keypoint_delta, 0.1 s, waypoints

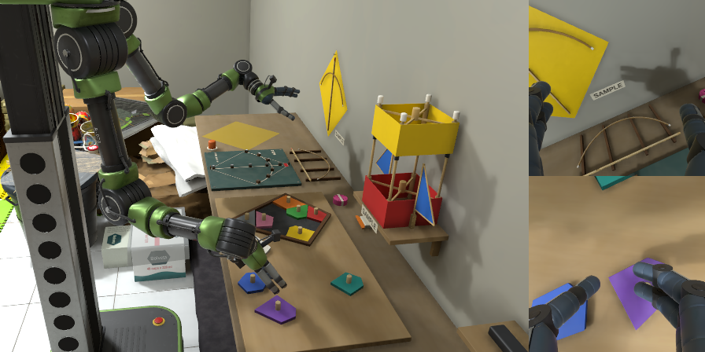R 52 781 974, 53 83 15, 36 -6 -93, 34, tips 0 -26 145, 12 25 147, -12 25 147. L 131 583 1790, 94 35 0, -14 36 -92, 126, tips 0 75 145, 12 -74 147, -12 -74 147. Base. Camera 866, 1 45 89, 100 -3 0

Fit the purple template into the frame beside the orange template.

R521493482482515477458521480t500500500i500500500m500500500 L500500500 B500500500
